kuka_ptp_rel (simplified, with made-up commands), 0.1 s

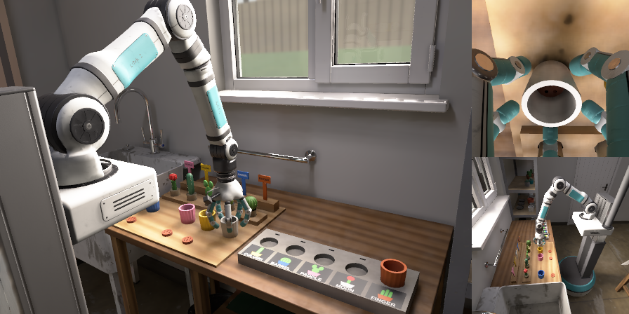R joints 0 51 111 0 18 -36, 525 1 828, 0 0 -100, 81 59 0, 72, tips 0 -44 147, 42 -14 146, 26 35 147, -26 36 146, -42 -13 146. Torso joints 792. Base. Camera -286 -651 1383, 76 57 -31, 58 -81 -7

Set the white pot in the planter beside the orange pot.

GRIP(64.6)
SET_thumb({thumb_x 0.0, thumb_y 3.0, thumb_z 0.0})
SET_index({index_x -1.9, index_y 1.0, index_z 0.0})
SET_middle({middle_x -1.5, middle_y -2.1, middle_z 0.0})
SET_ring({ring_x 1.5, ring_y -2.1, ring_z 0.0})
SET_little({little_x 2.1, little_y 0.6, little_z 0.0})
